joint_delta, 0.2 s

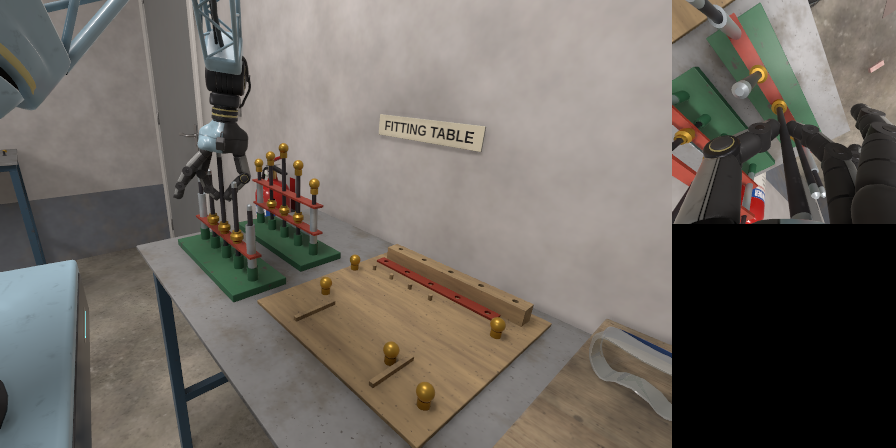R joints -39 43 26 86 -14 55 -90, 461 634 202, -10 5 -99, -90 41 11, 5, tips 0 -16 175, 30 96 176, 0 12 177, -30 106 172. Torso joints 576. Camera 219 -256 466, 52 78 -36, 84 -54 4

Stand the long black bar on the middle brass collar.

R491507485504506485494495t500527486i500500500m500462478r500502499
